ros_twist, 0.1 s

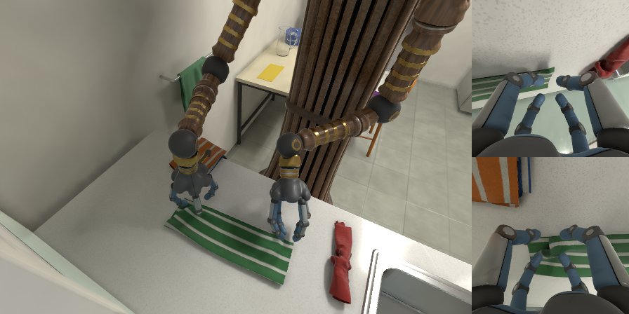R 659 -146 952, 1 0 -100, 56 83 1, 60, tips 0 -40 179, 40 0 179, 0 40 179, -40 0 179. L 570 188 966, 57 45 -68, -79 53 -31, 40, tips 0 30 178, 30 0 179, 0 -30 179, -30 0 179. Camera 936 250 1701, -53 -40 -75, -61 79 0

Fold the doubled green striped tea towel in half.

right_twist: {linear: {x: -0.002, y: 0.000, z: 0.052}, angular: {x: 0.00, y: 0.00, z: 0.00}}
right_gripper: {position: 0.060}
right_thumb: {thumb_x: 0.000, thumb_y: 0.000, thumb_z: 0.000}
right_index: {index_x: 0.000, index_y: 0.000, index_z: 0.000}
right_middle: {middle_x: 0.000, middle_y: 0.000, middle_z: 0.000}
right_ring: {ring_x: 0.000, ring_y: 0.000, ring_z: 0.000}
left_twist: {linear: {x: -0.014, y: 0.001, z: 0.065}, angular: {x: -0.20, y: 0.30, z: -0.10}}
left_gripper: {position: 0.040}
left_thumb: {thumb_x: 0.000, thumb_y: 0.000, thumb_z: 0.000}
left_index: {index_x: 0.000, index_y: 0.000, index_z: 0.000}
left_middle: {middle_x: 0.000, middle_y: 0.000, middle_z: 0.000}
left_ring: {ring_x: 0.000, ring_y: 0.000, ring_z: 0.000}
